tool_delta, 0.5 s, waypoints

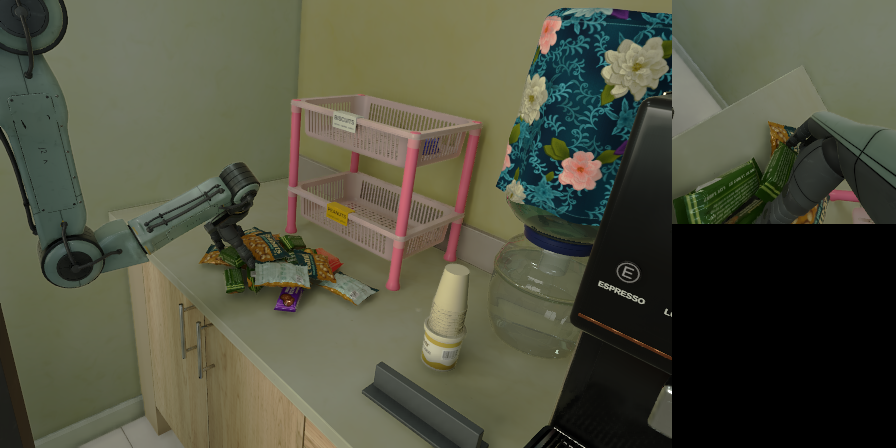R -211 580 1075, 29 94 18, -71 8 70, 80, tips 19 -13 147, 20 120 150, 8 53 90, -13 48 79. Base. Camera 632, 3 40 91, 100 -8 0

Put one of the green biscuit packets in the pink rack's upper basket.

R501500502500500500501t500500500i500505498m500500500r500500500 B500500500
